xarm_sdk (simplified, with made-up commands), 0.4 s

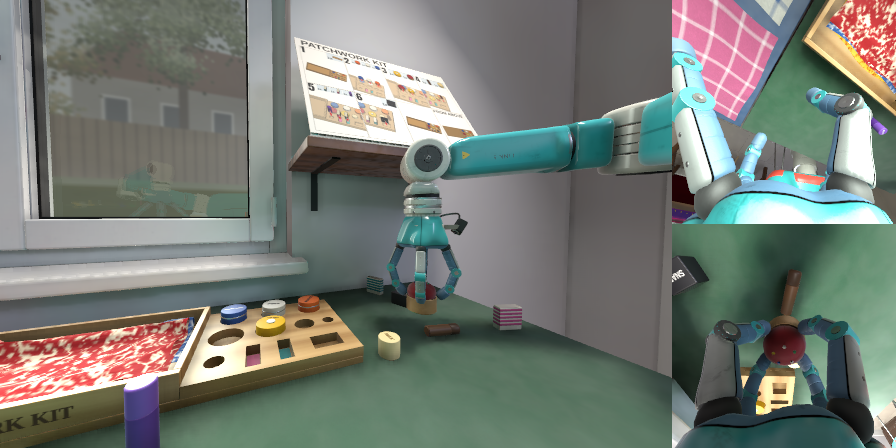R 372 -393 861, 0 -1 -100, -51 86 -1, 45, tips 0 -28 122, 29 0 122, 0 30 122, -29 0 123. L 441 250 968, 0 1 -100, 88 -47 0, 67, tips 0 40 124, 96 0 109, 0 -40 123, -96 0 109. Base. Head -36 2. Camera 152 -53 987, 81 -59 -4, -59 -81 0
right.set_servo_cartesian([371.7, -392.8, 861.1, -179.7, -0.2, -149.4])
right.set_gripper_position(304)
right.move_thumb(0.0, -28.3, 122.3)
right.move_index(29.1, 0.0, 122.3)
right.move_middle(0.0, 30.2, 122.5)
right.move_ring(-29.4, 0.0, 122.8)
left.set_servo_cartesian([440.6, 250.5, 968.5, 180.0, -0.4, 62.1])
left.set_gripper_position(448)
left.move_thumb(0.0, 39.9, 123.5)
left.move_index(95.9, 0.0, 108.8)
left.move_middle(0.0, -40.0, 123.3)
left.move_ring(-96.3, 0.0, 108.6)
base.move(0.0, 0.0, 0.0)
head.move(-35.9, 2.0)

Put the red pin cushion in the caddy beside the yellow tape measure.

right.set_servo_cartesian([371.6, -392.7, 861.2, -179.7, -0.3, -149.4])
right.set_gripper_position(188)
right.move_thumb(0.0, -23.7, 122.2)
right.move_index(22.5, 0.0, 121.3)
right.move_middle(0.0, 22.6, 121.4)
right.move_ring(-21.7, 0.0, 121.7)
left.set_servo_cartesian([440.7, 250.5, 968.5, 180.0, -0.4, 62.1])
left.set_gripper_position(446)
left.move_thumb(0.0, 40.0, 123.5)
left.move_index(96.1, 0.0, 108.6)
left.move_middle(0.0, -40.1, 123.2)
left.move_ring(-95.8, 0.0, 108.4)
